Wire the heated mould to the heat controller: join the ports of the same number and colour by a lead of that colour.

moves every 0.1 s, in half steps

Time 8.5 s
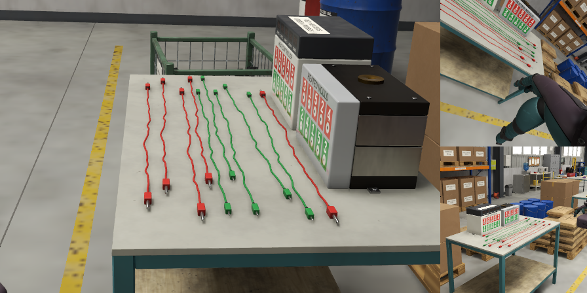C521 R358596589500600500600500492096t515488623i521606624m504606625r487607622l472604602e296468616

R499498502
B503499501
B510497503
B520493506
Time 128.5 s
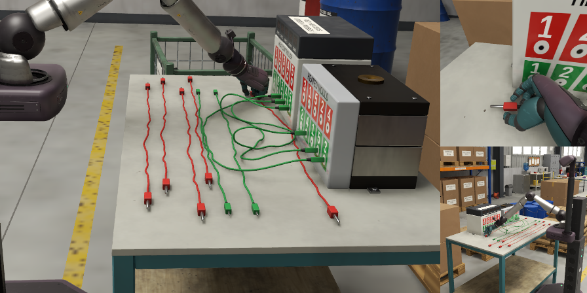C521 R531644745500582557600500499014t516526625i515566626m506544574r490540566l479539559e451544672

Rt499505500i500494500
Rt499505500i500493500
Rt499506500i500493500
Rt499506499i501493499
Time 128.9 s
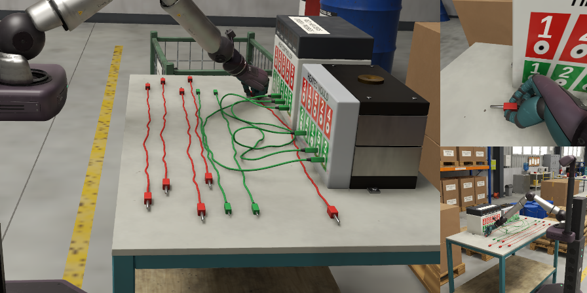C521 R531643745500582557600500499006t516531625i515559626m506544574r490540566l479539559e451544672

Rt499502499
Rt500511497i502488496m500500499r500501499l500500499
Rt501520493i503480492m500500497r500500497l500500497
Rt502527489i505474488l501500497
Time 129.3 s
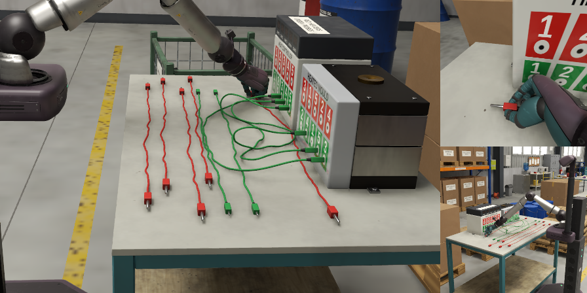C521 R530644745500582557600500499004t516532625i516557626m506544572r490540564l478539557e451544672

Ri505476488m500500497r500500497
Rt502527489i505475488m500500497r500500497l501501498
Rm500500497l501501498
Rt501526490m500500497r500500497l500500498
Rm500500497r500500497l500500498
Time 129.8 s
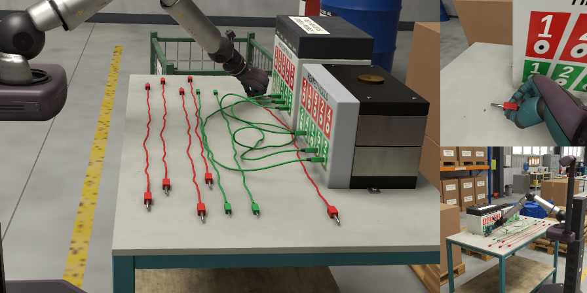C521 R531644745500582557600500499003t516532624i516556625m506544568r491540560l479540554e451544672

hold
R490490497m500500497r500501498l500501498
R474470494
R447452489502508501500t501523492i504478491m500500497r499501498l500501498
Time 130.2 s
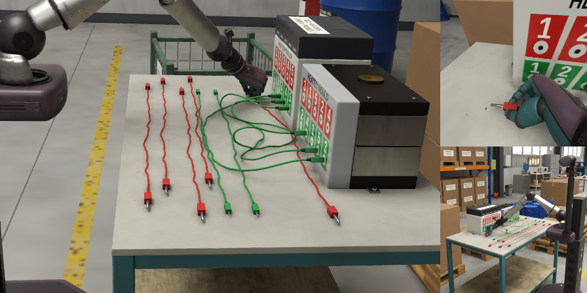C521 R528642745500582557600500499003t516532624i516556625m506544565r491541558l479541552e450543672

R416444479503518503500t500516495i502485494
R389450470502528507500t500512497i502488496m500501498r499501499l500501499
R376456464501536511500t501515495i503485494r500502499
R382462464501536514500t501518494i503483493
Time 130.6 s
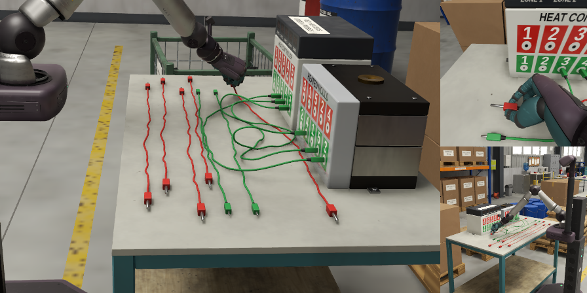C521 R511634740506582558599505483004t516532624i516557626m506545563r490542556l478542551e437528674

R399468468500532516500t502521493i504480492
R419474472500526516500t502523492i504478491
R431478476498522514500t502525490i502476488
R434478479498520514500t505526490i497475487
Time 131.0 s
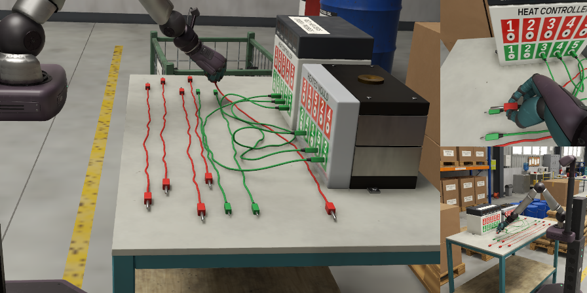C521 R498630736507582556594513469003t513533624i516557626m506545563r490543556l478542551e417519685

R436476480498520514500t507526490i504474488e349514611
R437472481500520516500e358522595
R436472477499522517500e374522569
R430468465496526520500e374522554
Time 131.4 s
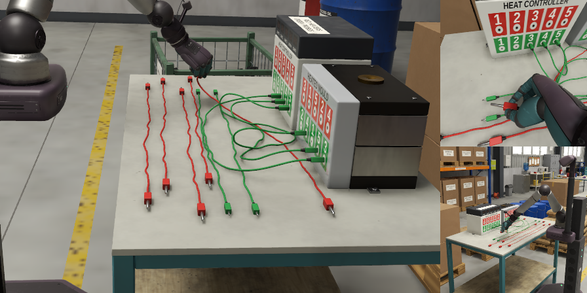C521 R487626733506583555588521458003t516533625i516557626m506545563r490543556l478542551e394521700

R422460453494532523500e372522541
R423452436492538525500e378520528
R431446421492540525500e398514513
R450444404492542522500
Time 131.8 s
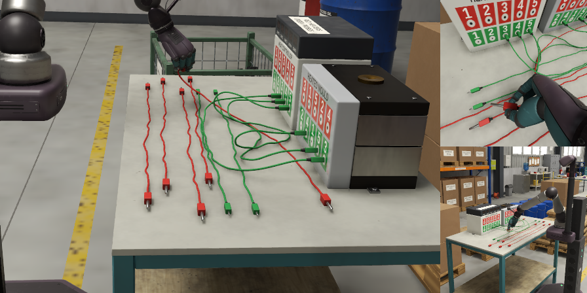C521 R475619722505586551574531440003t516533625i516557626m506545563r490543556l478542551e374524705

R471440392493542520500
R495442384496544515500
R521444382497546510500
R547456391496546502500
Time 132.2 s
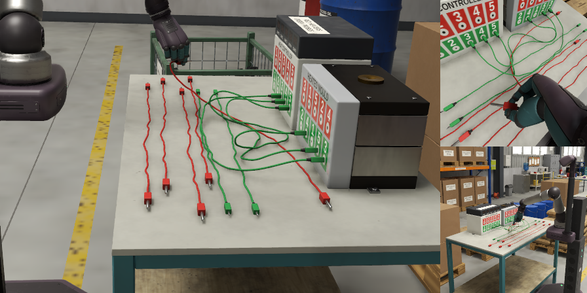C521 R475609703511588547554534423003t516533625i516557626m506545563r490543556l478542551e369523704

R571466409495546496500
R593480429493546489500t503524491i504478490
R609492451492544485500t502516494i503485494
R622502467490542481500t501512496i502488496e590592567
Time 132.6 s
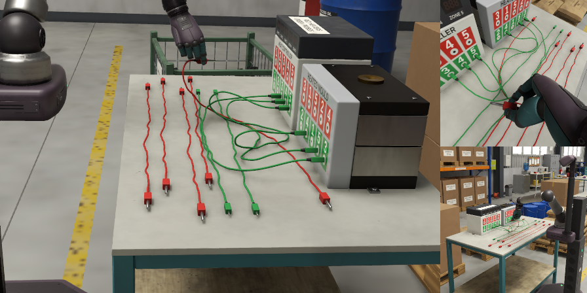C521 R491606692527588538534529410004t518533624i517557626m506545563r490543556l478542551e379530711

R627510479490542478500
R628514487491538477500
R621518492492536475500t500514496i502486495
R610520496494530479500t500516495i503483493
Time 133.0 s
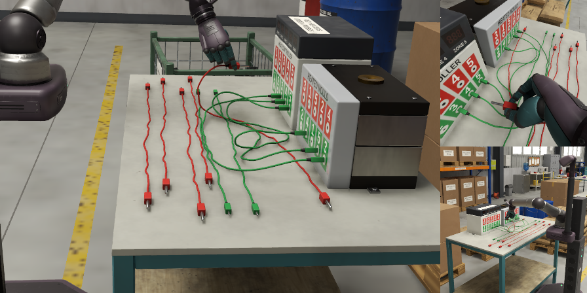C521 R513608690546585525516520403004t518533624i516558626m506545563r490543556l478542551e395547720

R598520499495524481500t500518494i503481492
R587522502496518486500t501521493i504479491
R576522506498512490500t501524491i504477490
R567522507500508494500t501526489i505475488e560550493
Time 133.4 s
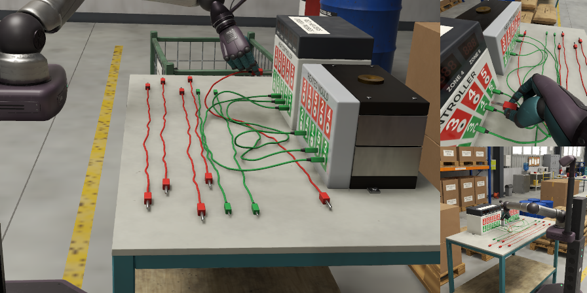C521 R528612691554582518507517402003t518533624i516557626m506545563r490543556l478542551e407559722

R557520506501506498500t501523491i505477490e556542489
R539514504t500521492i504479491e539528491
Rt499514496i503485495
Rt499511497i502488496
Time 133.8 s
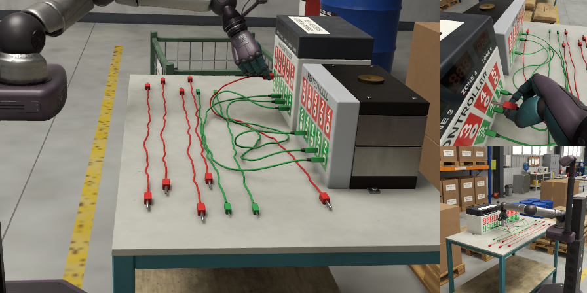C521 R535615692554582517505518402003t518533624i516557626m506545563r490543556l478542551e415564721

hold
Ri502487495
hold
R501498498500502500500
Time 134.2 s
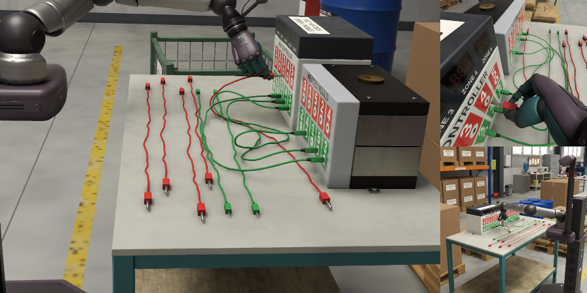C521 R535615692555582518505518402004t517532625i516557626m506545563r490543556l478542551e415564720

R503496500499504504500
R507494501499506507500
R511496499t499513496
R511496499
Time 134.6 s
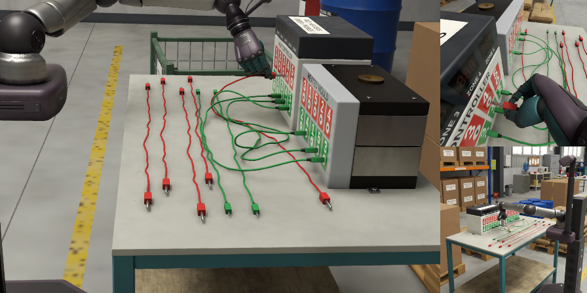C521 R536614692552584516502517402004t517532625i516557626m506545563r490543556l478542551e418565719

R511498499
R514498499
R518498500
R518498500
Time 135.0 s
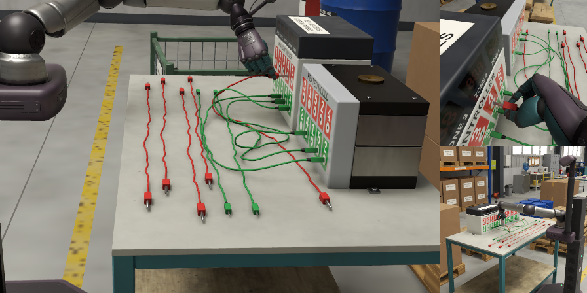C521 R539614692552584516502517402004t517532625i516557626m506545563r490543556l478542551e420565718

hold
hold
Rt501514495i502486495
Rt501517495i502484494
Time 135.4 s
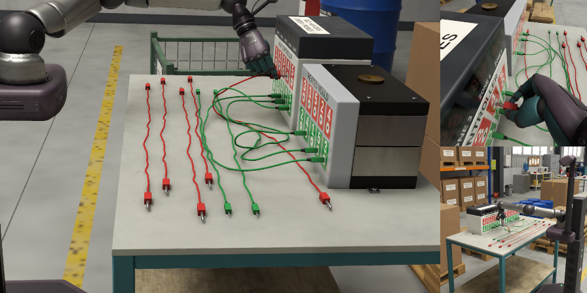C521 R540614692552584516502517402004t516532624i516557626m506545563r490543556l478542551e422565717

Rt501519493i503481492
Rt502523491i505477490
R507498501t503533485i507467483
R516498503t504535483i508465480
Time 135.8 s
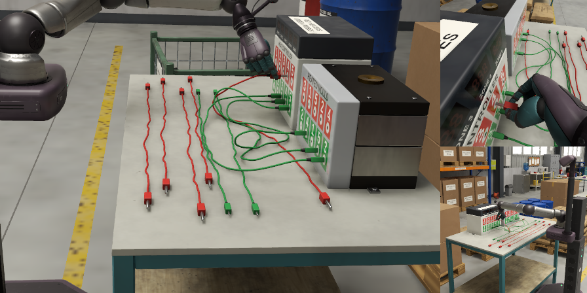C521 R541614693552584516502517402003t516534624i516557626m506545563r490543556l478542551e422566717

R523498506
R529496509
R529496509
R532496509
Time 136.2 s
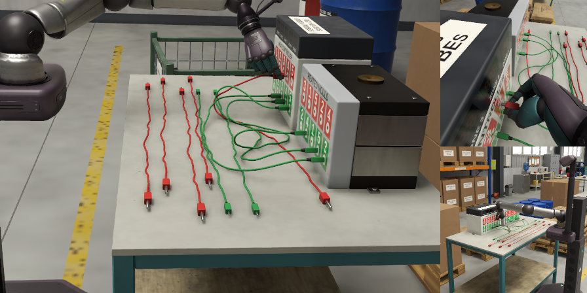C521 R544614693552584515501517401001t513535623i516558626m506545563r490543556l478542551e426567715

R535496508
R538498508
R530498507
R519498505
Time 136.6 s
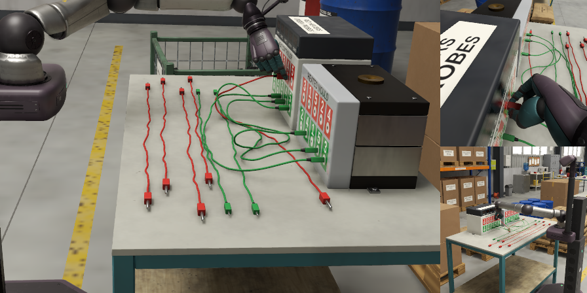C521 R547614694551584515501517401001t510537622i515559626m506545563r490543556l478542551e430568713

R509500502t509531485i508462479
R500500497
R498500496
hold
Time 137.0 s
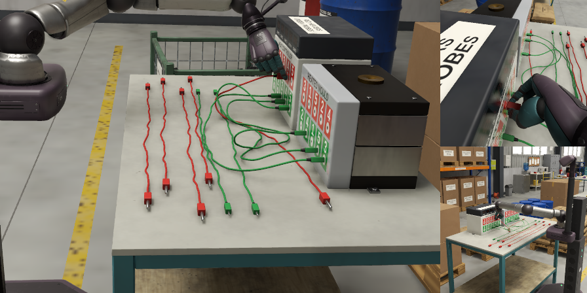C521 R547614694552584515501517401001t510536623i516559626m506545563r490543556l478542551e429567713

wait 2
Rt506526489i506469485
Rt502510497i502487496
Rt500499500i500501500
Rt500497500i499503500
R501500498t501496500i500505500
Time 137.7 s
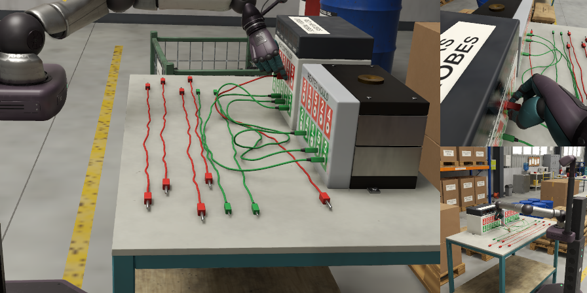C521 R547614694552584516502517402004t510534623i515561626m506545563r490543556l478542551e428567713

Rt503491501i499509499m500501503r500498503l500499501
Rt504491501i499509499m500499507r500498506l501498505
Rt504495501i500506499m500497506r500499505l500498504
Ri500501500m500498506r500499503l501498506
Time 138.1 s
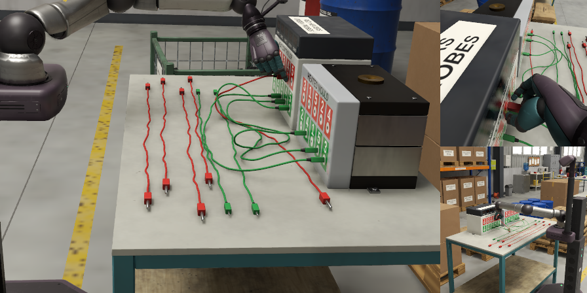C521 R547614694552584516502517402016t512526624i515570625m506544568r490541561l479540555e428567714

Rt503500501i500498500m500501503r500500502
R497496497t504500501m500501504r500500502l501499504
R481484495i500498500m500500502r500500502l500500502
R462468489t504500500m500499503r500500502
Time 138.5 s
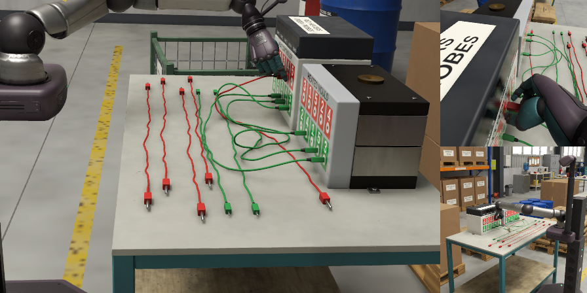C521 R546614693552584516502517402015t515526625i515568625m506544573r490541563l479539559e428567714

R436450486499498502500r500500502e444466526
R417442480493494505500t499500500r500500502
R405440470488486508500r500500502
R402444455481478513500
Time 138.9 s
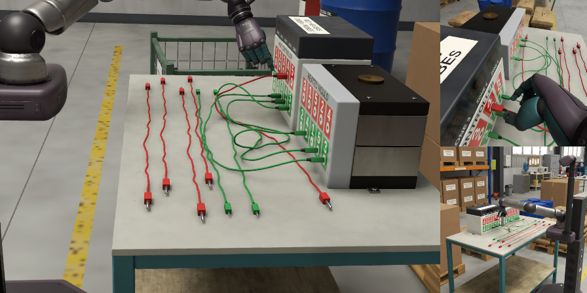C521 R535605691550585515505515401014t516526625i515568626m507543574r490540565l479539559e416560718

R424458426479472516500
R453476401475468518500
R485494378473466519500e512462476
R505506366470466520500
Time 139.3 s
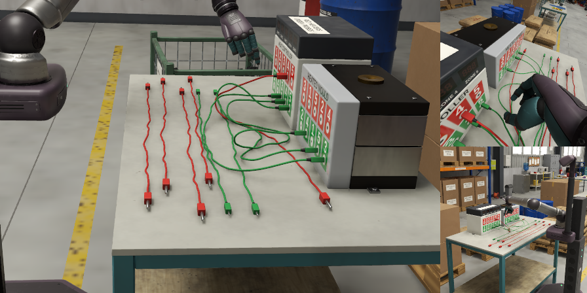C521 R525600676540591511522502402015t515526625i515568626m507543574r490540566l479539559e410550717

R516512362470466520500
R519514362470466520500
R520516361472466518500
R520516361472466518500
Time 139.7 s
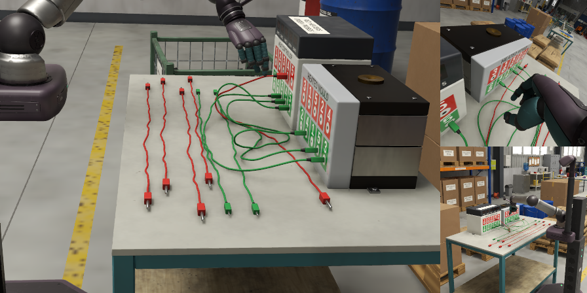C521 R528603654528596502541490409015t515526625i515568626m507543574r490540566l479539559e419545710

R519516359472464518500
R520516361473464519500
R519516362473464519500
R520516361472466518500
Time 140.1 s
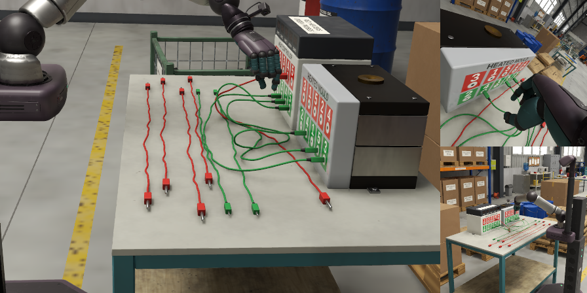C521 R532606630517598491560483422015t515526625i515568626m507543574r490540566l479539559e429538697

R519516362472466518500
R519516362472466518500
R519516362472464518500
R519516362472464518500
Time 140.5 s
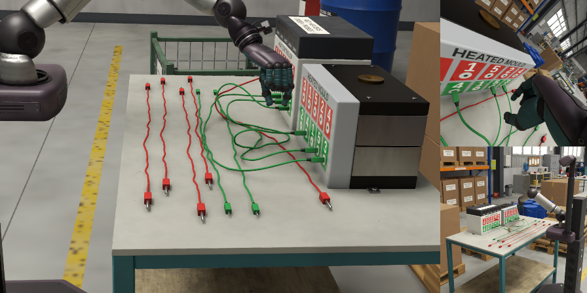C521 R535609610510597480574479436015t515526625i515568626m507543574r490540566l479539559e439534680

R519516362472464518500
R519518362472466518500
R518518361472466518500
R518518361472464518500
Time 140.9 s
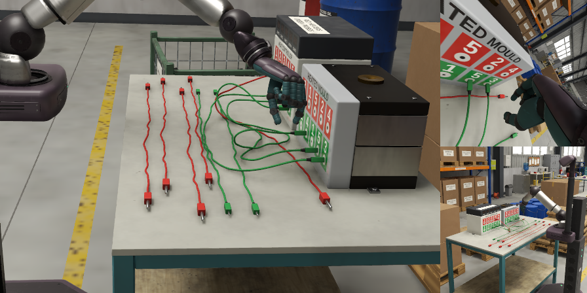C521 R539612584505593464589479459015t515526625i515568626m507543574r490540566l479539559e446532659

R516518362472464518500
R518518364472464518500
R520520368472466518500
R524526372472466518500
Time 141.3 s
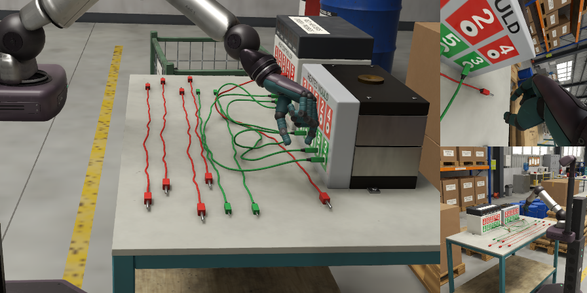C521 R543615561504586450597485481015t515526625i515568626m507543574r490540566l479539559e449534636

R534540388475466518500
R546554408475466518500
R557570441477468515500
R564580473478472513500e540610455
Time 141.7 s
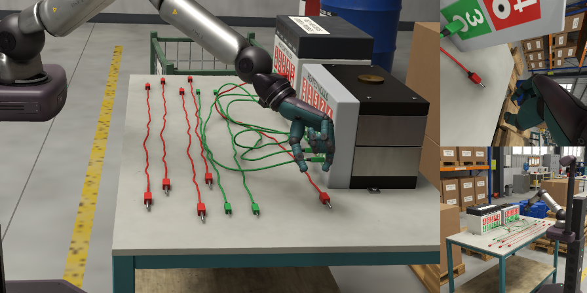C521 R550623544506578438600494502015t515526625i515568626m507543574r490540566l479539559e452546617

R561576496484478510500
R552564507486484507500
R533540507492490504500
hold
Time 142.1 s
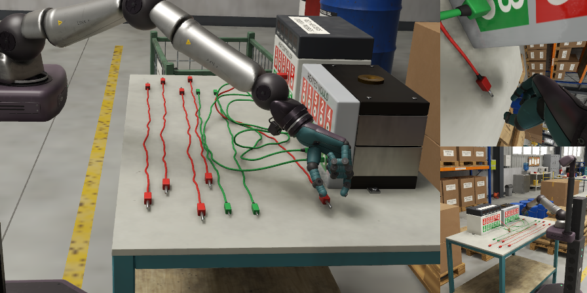C521 R559634543508574433599500512015t515526625i515568626m507543574r490540566l479539559e458561614

hold
hold
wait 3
R497498503
hold
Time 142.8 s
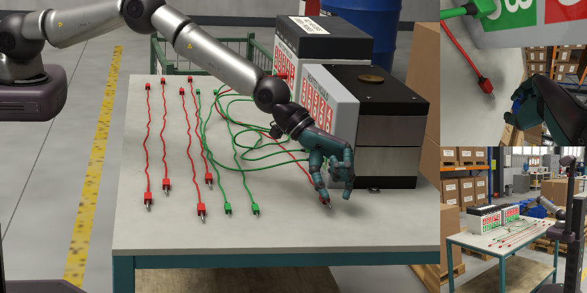C521 R560635543509573432599500513015t515526625i515568626m507543574r490540566l479539559e458562614

R499496504
hold
hold
hold
R495498509502492501500
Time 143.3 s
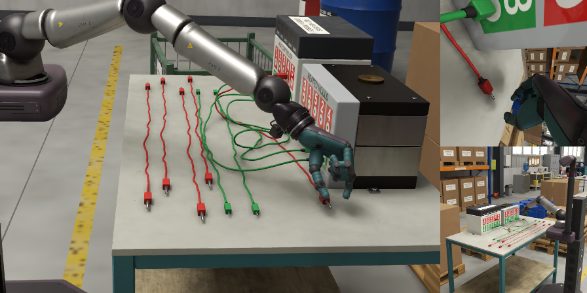C521 R560635543509573432599500513015t515526625i515568626m507543574r490540566l479539559e458562614

R490496518504482501500
R486494530510472501500
R485494537513464497500
R485494542508460491500
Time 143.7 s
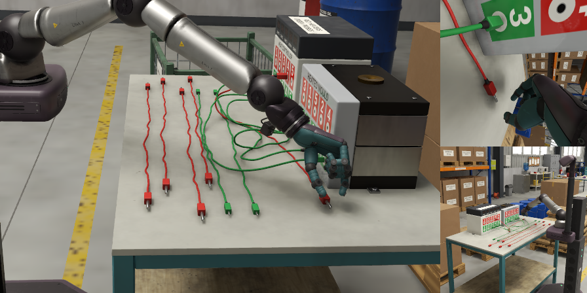C521 R559635547517576437597500526015t515526625i515568626m507543574r490540566l479539559e453557606

R487494544499460486500
R488494545493460489500
R488496545490460497500
R491498539492466504500
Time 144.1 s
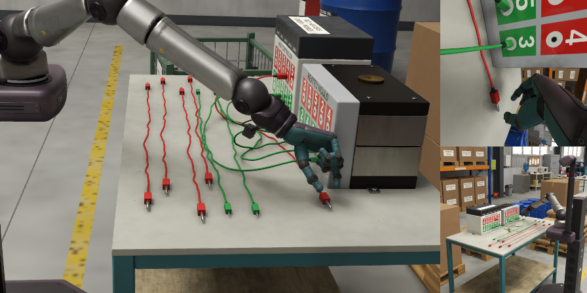C521 R558635553533574441590496544015t515526625i515568626m507543574r490540566l479539559e442554591

R491500529495474506500
R496500517498484506500
hold
R497498503
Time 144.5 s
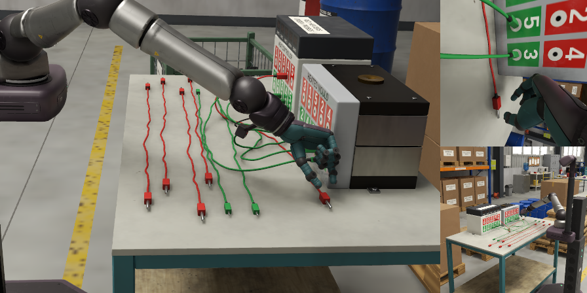C521 R557635558539573444582500557015t515526625i515568626m507543574r490540566l479539559e439555588

hold
hold
hold
R499516502500500497500
R497536500
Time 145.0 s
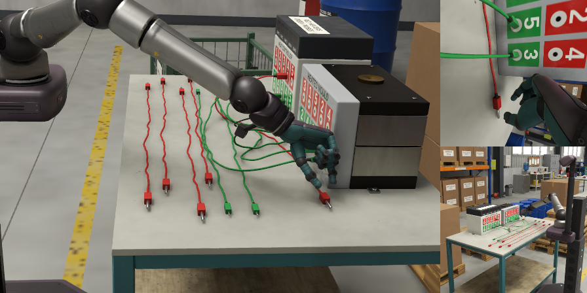C521 R557635558539573444582500557015t515526625i515568626m507543574r490540566l479539559e439556587

R496548502
R496544502500502500500
R493530505500510500500
R489518507500518500500
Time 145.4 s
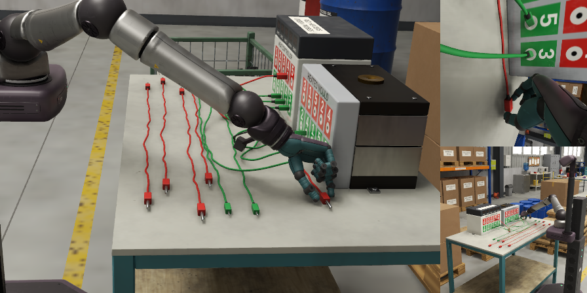C521 R557643558538573444583500556015t515526625i515568626m507543574r490540566l479539559e440560586

R485508508500530500500
R481502510500538500500
R478502508500542500500
R481500505500540500500t502500500
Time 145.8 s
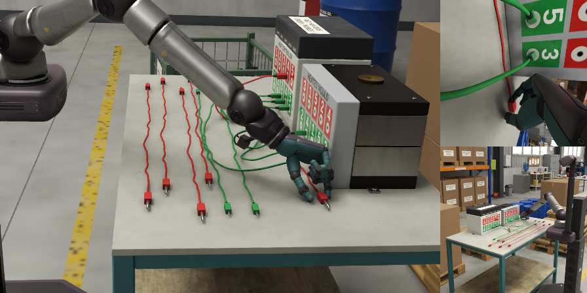C521 R554644559528573438592499540015t513526625i514569626m507543574r490540566l479539559e447553600

R490498499500530500500i501497500
R500498497500520500500
R504498498t503499500
Ri500498499
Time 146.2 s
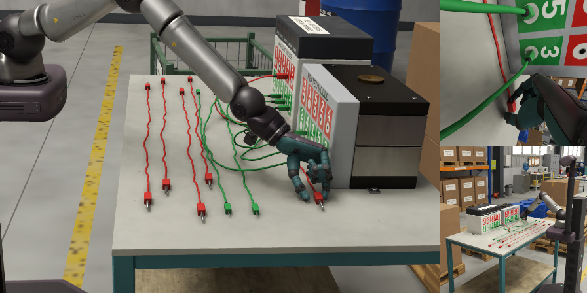C521 R553644559519573434596499527014t515526624i515567626m507543574r490540566l479539559e453551613

hold
Ri500500499
Ri500501500
Rt502501500
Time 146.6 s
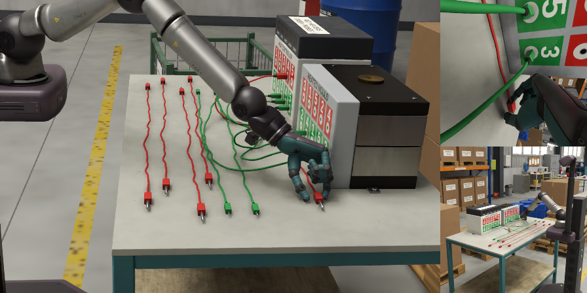C521 R553644559518573434596499526014t515525624i515566625m507543574r490540566l479539559e454551614

hold
hold
Rt501506500i500497501
Ri500497500
Ri500496500
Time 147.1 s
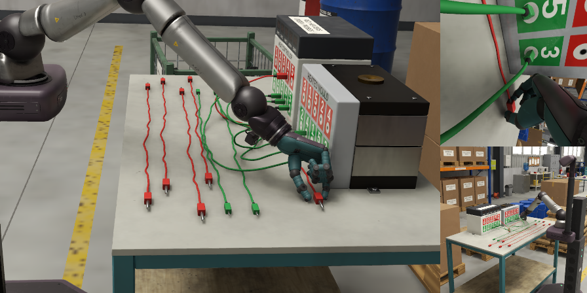C521 R554644559518573434596499526009t515530625i515565626m507543574r490540566l479539559e454551614

Rt500505500i500494500
Rt500505500
Ri501494500
Rt501505500i501492500
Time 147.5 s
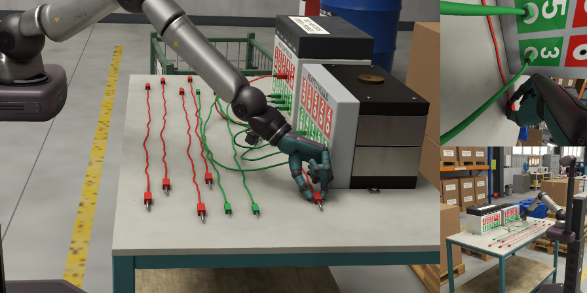C521 R554644559519573434596499526004t514533625i515561626m507543574r490540566l479539559e454551614

Rt501507498i502490497m500500499r500500499
Rt502517494i503482493m500500497r500500497l500501498
Rt503526489i505474487l501500497
Rt503526489m500500497r500500497l501501497
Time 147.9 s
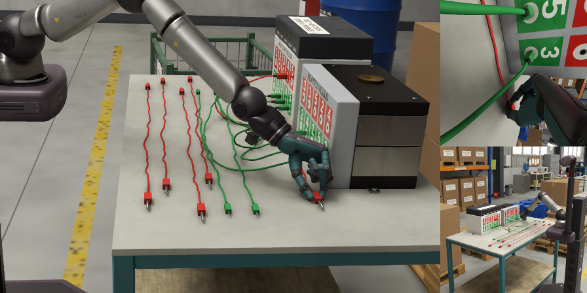C521 R554644559519573434596499526001t514535624i516559626m507543572r490540564l479539557e454551614

Rt504527489i505474488m500500497r500500497l501501498
Rt504526489m500500497r500500497l501500498
Rm500500497r500500497l500500498
hold
